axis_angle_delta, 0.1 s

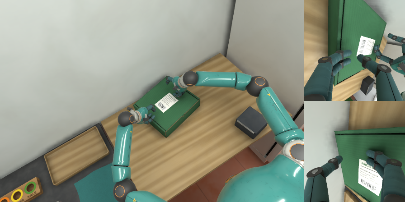R 740 -89 110, 56 13 -82, -80 -15 -58, 58, tips 0 -38 146, 12 37 147, -12 38 146. L 663 90 118, 23 -63 -75, 24 -71 67, 14, tips 0 16 145, 12 -15 146, -12 -16 146. Base. Camera 53 297 1189, 52 -19 -83, -53 -83 -15

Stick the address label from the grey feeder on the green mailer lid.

right position: 0.1 -0.1 -0.2; rotation: -0.63 -0.72 0.29 0.1; gripper: 6.0; thumb: 0.0 0.0 0.0; index: 0.0 0.3 0.0; middle: 0.0 0.3 0.0
left position: -0.2 0.3 -0.3; rotation: 0.43 0.21 -0.88 2.6; gripper: 1.4; thumb: 0.0 0.0 0.0; index: 0.0 0.0 0.0; middle: 0.0 0.0 0.0
